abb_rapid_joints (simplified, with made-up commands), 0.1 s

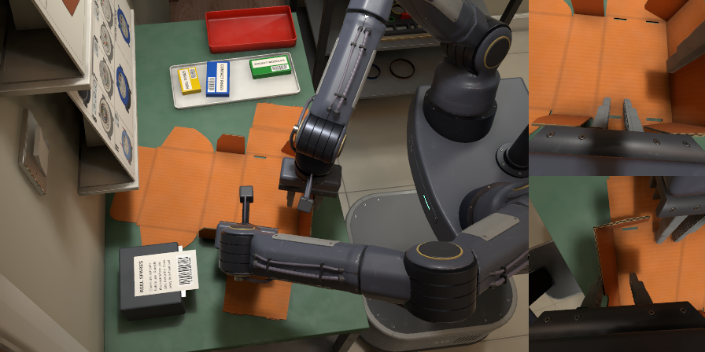R joints -23 52 20 87 -38 59 -15, 454 63 54, 4 1 -100, 97 -25 4, 41. L joints 17 59 30 69 -15 64 -94, 565 99 18, -13 -52 -84, -97 25 0, 21. Torso joints 425. Base. Camera 621 555 1035, -8 -49 -87, -99 12 3
T_ROB_R: MoveAbsJ [-22.6,52.0,19.5,87.1,-38.3,59.4,-15.1], v10, fine, tool0;
T_ROB_R: g_MoveTo 40.7;
T_ROB_L: MoveAbsJ [16.8,59.1,30.0,69.2,-15.2,64.2,-94.0], v10, fine, tool0;
T_ROB_L: g_MoveTo 20.7;
Set_torso [425.2];
Set_base [0.0,0.0,0.0];

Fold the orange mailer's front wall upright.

T_ROB_R: MoveAbsJ [-18.5,52.5,20.4,88.8,-38.1,53.5,-17.3], v200, fine, tool0;
T_ROB_R: g_MoveTo 21.7;
T_ROB_L: MoveAbsJ [16.7,59.9,29.4,69.5,-15.8,63.4,-93.9], v80, fine, tool0;
T_ROB_L: g_MoveTo 21.0;
Set_torso [424.0];
Set_base [0.1,0.1,0.0];
